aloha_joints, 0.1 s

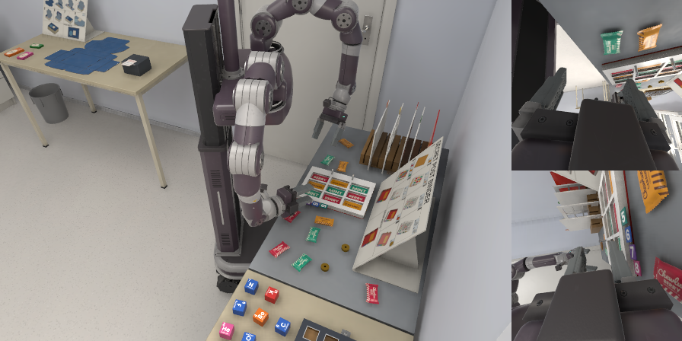R joints 100 90 33 74 -132 -70 72, 202 -290 74, 81 57 -15, -7 -16 -99, 40. L joints -12 54 44 83 67 40 -20, 286 4 85, -37 -52 -77, 63 -75 21, 94. Torso joints 828. Base. Camera 100 -1232 1016, -6 75 -66, 100 4 -5
[-0.214, 0.946, 0.760, 1.441, 1.176, 0.691, -0.344, 1.00, 1.743, 1.567, 0.569, 1.298, -2.298, -1.221, 1.262, 0.43, 0.828, 0.000, 0.000, 0.000]

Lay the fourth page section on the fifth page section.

[-0.213, 0.949, 0.758, 1.439, 1.173, 0.692, -0.341, 1.00, 1.706, 1.404, 0.608, 1.429, -2.299, -1.205, 1.197, 0.43, 0.828, 0.000, 0.000, 0.000]
